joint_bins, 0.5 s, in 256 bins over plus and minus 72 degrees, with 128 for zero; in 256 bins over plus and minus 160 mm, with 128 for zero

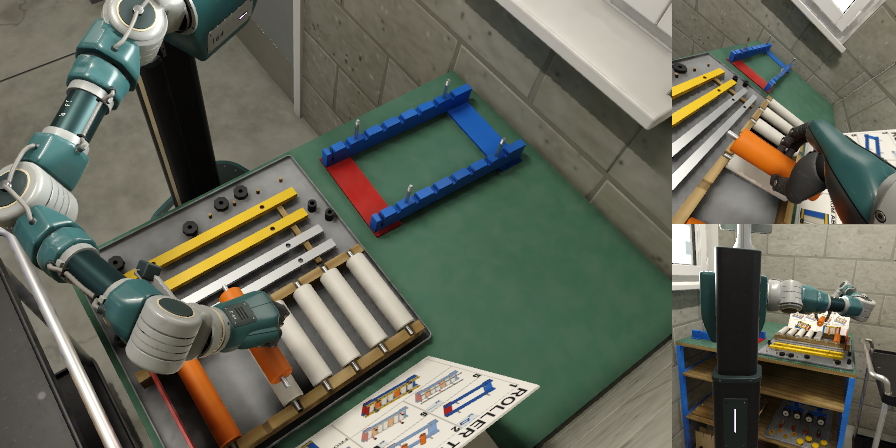R joints 61 74 -47 73 116 -89 -70, 502 -431 151, 2 5 -100, 38 93 5, 31, tips 15 25 124, 24 70 125, 6 70 125, -10 41 57, -22 41 52. Torso joints 637. Base. Camera 746 -657 1013, -25 45 -86, 83 55 5

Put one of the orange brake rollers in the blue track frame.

129 123 123 160 120 146 160 42 128 128 128 128 128 128 128 128 128 128 128 128 128 128 128 128 128 128 128
